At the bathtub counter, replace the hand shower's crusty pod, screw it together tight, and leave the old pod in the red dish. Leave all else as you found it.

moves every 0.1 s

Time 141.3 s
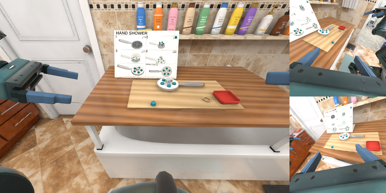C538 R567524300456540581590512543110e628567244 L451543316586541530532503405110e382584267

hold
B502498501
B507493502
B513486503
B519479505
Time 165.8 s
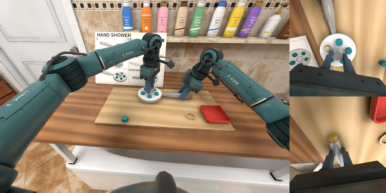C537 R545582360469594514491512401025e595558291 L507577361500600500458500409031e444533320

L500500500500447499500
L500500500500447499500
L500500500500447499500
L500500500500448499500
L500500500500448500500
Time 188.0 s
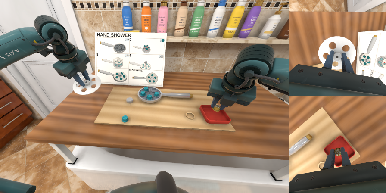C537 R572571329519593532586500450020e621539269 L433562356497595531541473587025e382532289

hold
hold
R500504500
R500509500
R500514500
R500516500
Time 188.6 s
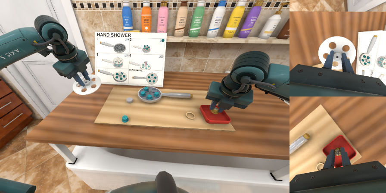C537 R572576329519593532586500450020e621541269 L433562356497595531541473587025e382532289

R500515500
R500510500
R500504500
R500501499
hold
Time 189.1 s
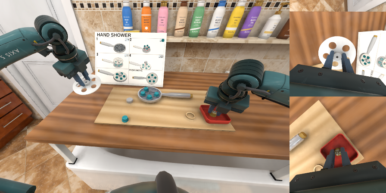C537 R572579329519593532586500450020e621543269 L433562356497595531541473587025e382532289

hold
R500500500500500500516
hold
hold
hold
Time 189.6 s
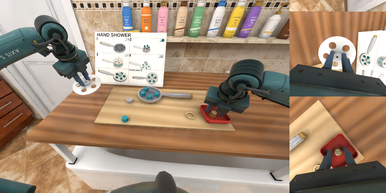C537 R572579329519593532586500450036e621543269 L433562356497595531541473587025e382532289

R500499500
R500494500
R500487501
R497477501
R491470500500499500514
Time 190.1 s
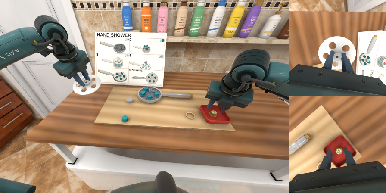C537 R572574329519593532586500450036e621540270 L433562356497595531541473587025e382532289

R475476498500493500500
R459488497499487500500e483488521
R450496497499485500500e480484523
R449499497499485500500e476485524
R448500496499485500500
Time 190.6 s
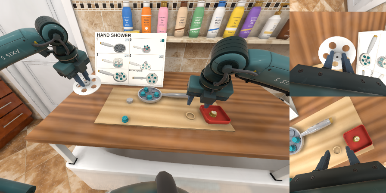C537 R551567328512593535595499469050e611533281 L433563356497595531541473587025e382532289

R448500496499485501500
R448500497499485501500
R449501497499485501500
R449501496499485500500
R448500496499484500500
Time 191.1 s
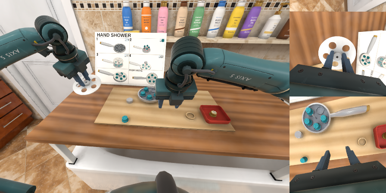C537 R519567326501594534600499500050e593532294 L433562356497595531541473587025e382532289

R448499496499485501500
R448500496500485501500
R448501496500485501500
R449502496499486500500
R454505496500491500500
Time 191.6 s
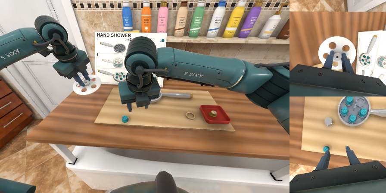C537 R491568324492595531596499527050e571531301 L433562356497595531541473587025e382532289

R461509497
R472508498
R483506499500500501500
R493503499
R498501500
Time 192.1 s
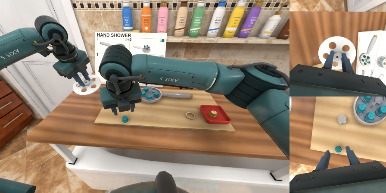C537 R481571323491594532596500528050e559532302 L433562356497595531541473587025e382532289

hold
hold
R500505500500500500488
R499510501
R499515501
R499517500
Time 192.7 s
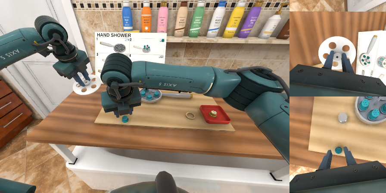C537 R480575324491594532596500528038e559534303 L433562356497595531541473587025e382532289

R500516500
R500512500
R500506500
R500502500
hold
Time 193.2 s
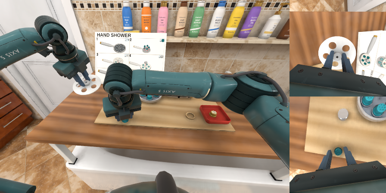C537 R480580324491594532596500528038e559536303 L433562356497595531541473587025e382532289

R500500500500500500462
hold
hold
hold
hold
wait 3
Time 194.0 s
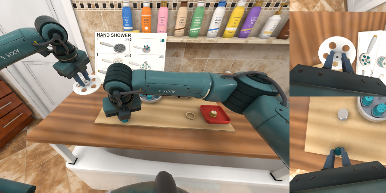C537 R480580324491594532596500528020e559536303 L433562356497595531541473587025e382532289

R500494500
R500486500
R502475503
R505468508
R515475522500505500500
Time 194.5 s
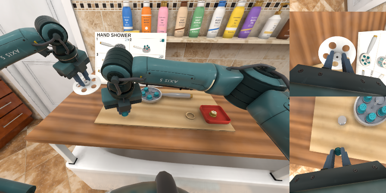C537 R481571325491594532596500528020e560531302 L433562356497595531541473587025e382532289

R524488535500509500500
R529497542500511500500
R530500543500511500500
R529501543500510500500
R529501543501510500500
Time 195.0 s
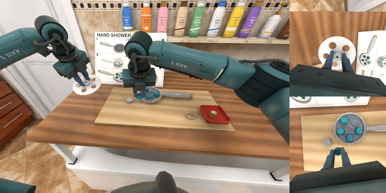C537 R496568346497595532600500509020e566531302 L433562356497595531541473587025e382532289

R529501543501510499500
R529501542501510499500
R526503538501509500500
R523506532501507500500
R515508522
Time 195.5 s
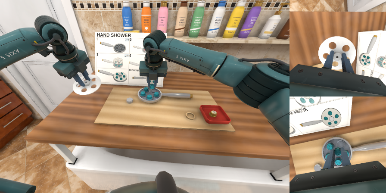C537 R509569366502594533600500493020e566531302 L433562356497595531541473587025e382532289

R507509512
hold
R501502501
hold
hold
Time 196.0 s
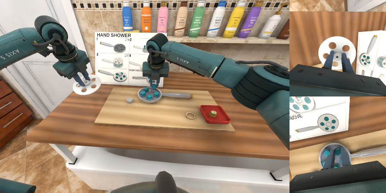C537 R513572371503594533600500492020e565532302 L433562356497595531541473587025e382532289

R500505499
R500509499
R500510500
R500509500
R500508500
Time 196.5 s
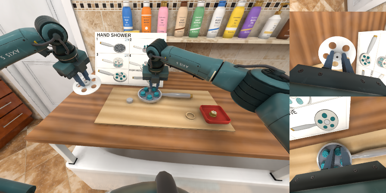C537 R513576370503594533600500492020e566534302 L433562356497595531541473587025e382532289

R500506500
R500504500
hold
hold
R500500500500500500512
hold
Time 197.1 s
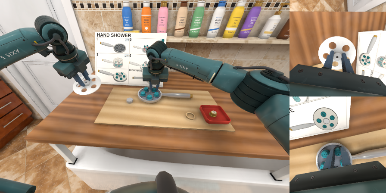C537 R513577370503594533600500492020e566535302 L433562356497595531541473587025e382532289

hold
hold
R500497500
R500490500
R501482499499501500500
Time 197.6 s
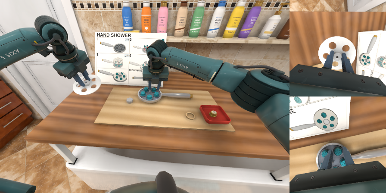C537 R513575370503594533600500492032e566534302 L433562356497595531541473587025e382532289

R504475499499502501500
R508477498499506502510
R510486496497512505500
R511495496496515507500
R514500496496517507500
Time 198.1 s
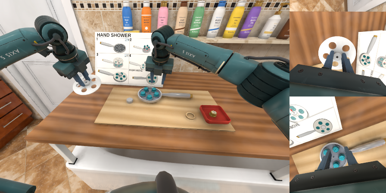C537 R517566369501596529597506476042e568530302 L433562356497595531541473587025e382532289

R515501495496517507500
R514501494496516507500
R514502495495516507500 L503500500499500500500
R515502495495517507500 L508501501
R515501495496517507500 L518501502498500500500
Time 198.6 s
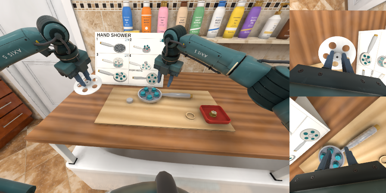C537 R525567366496598521583515446042e575533300 L435563356497595530541473587025e383532290

R515501494496517507500 L530502503496500500500
R514501495496517508500 L540503504494500500500
R514501495496516508500 L546504504494500499500
R514502495495516507500 L549503504494500499500
R514501495495516507500 L550503504494500499500
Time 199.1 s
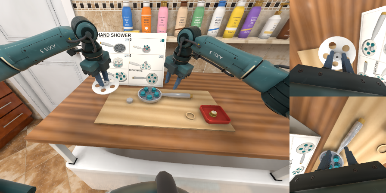C537 R533568363488598516560520422042e584535298 L456564358498598520540482590025e397530304

R514501495496517507500 L551503505493500499500
R515501495496517507500 L550503505493500499500
R515501496496517507500 L550503504494500499500
R514501496496516507500 L549503504494500499500
R514501495495516508500 L549503505494500499500
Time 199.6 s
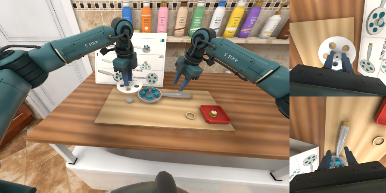C537 R540568361481597514532520407042e592538294 L481566360499600509540492591025e422528316

R514501495495517508500 L548504504494500499500
R514500496496517507500 L541507503496500499500
R514500496496516507500 L531512503498500500500
R513501496496514507500 L522514503
R510501497497512505500 L514512502
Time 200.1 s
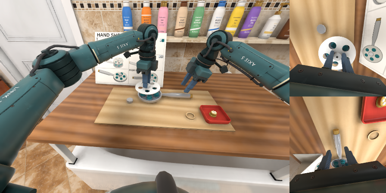C537 R548569358470595514497514401042e600542290 L504571362500600500540500592025e442529320

R506500498498508503500 L507508501
L502504501
R501500500
hold
hold
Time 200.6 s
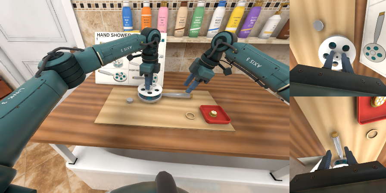C537 R550569358469594514490512401042e602542289 L505573362500600500540500592025e444530320

L500503499500501500500
L500508499
L500511500500501500500
L500512500
L500511500
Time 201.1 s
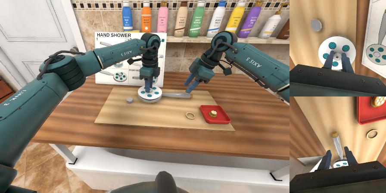C537 R550569358469594514490512401042e602542289 L506578361500600500541500591025e443533320

L500510500
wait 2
L500501500
hold
L500501500500500500510
L500501500500500500507
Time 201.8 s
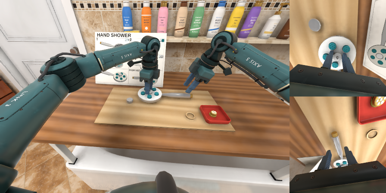C537 R550569358469594514490512401042e602542289 L506580362500600500541500591033e443534320

hold
hold
L500499500
L500494500
L500488500
L499479499
